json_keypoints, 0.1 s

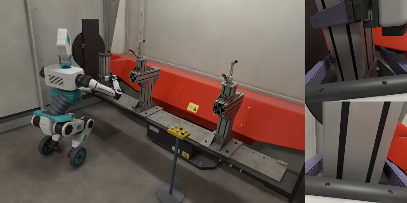R 604 -50 220, 49 87 -1, 87 -49 0, 128. L 560 -89 126, 99 16 -3, 16 -99 0, 128. Base. Camera -1538 -1502 1043, 85 33 -41, 39 -92 7
{"right": {"points": [545.4, -154.7, 220.6, 539.3, -13.9, 219.5, 668.5, -86.0, 219.7]}, "left": {"points": [441.7, -108.2, 129.4, 572.1, -161.5, 126.4, 547.9, -15.5, 126.3]}, "base": [0.0, 0.0, 0.000]}

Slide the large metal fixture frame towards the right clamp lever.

{"right": {"points": [567.1, -177.1, 220.6, 573.3, -36.3, 220.2, 695.7, -119.4, 220.8]}, "left": {"points": [446.2, -126.0, 131.2, 571.7, -190.2, 128.9, 559.8, -42.7, 127.7]}, "base": [-0.1, 0.0, 0.000]}
